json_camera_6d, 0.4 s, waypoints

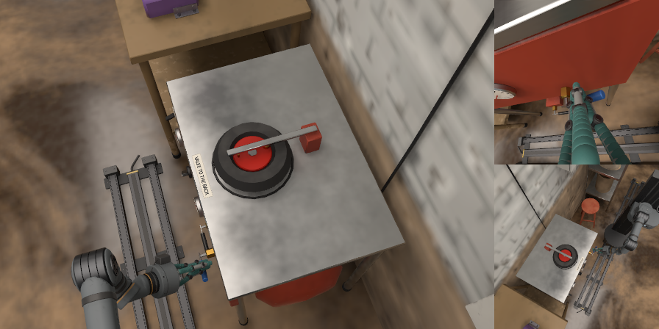R -131 323 1475, 72 -11 68, 62 54 -57, 7. Base. Camera 2130, -3 -44 -90
{"arm": {"position": [-0.131, 0.323, 1.475], "rotation": [0.307, -0.834, -0.459, 0.619, 0.541, -0.569], "gripper": 0.007}, "base": [0.000, 0.000, 0.000]}

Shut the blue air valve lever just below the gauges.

{"arm": {"position": [-0.118, 0.364, 1.487], "rotation": [0.328, -0.837, -0.438, 0.603, 0.542, -0.586], "gripper": 0.008}, "base": [0.000, 0.000, 0.000]}
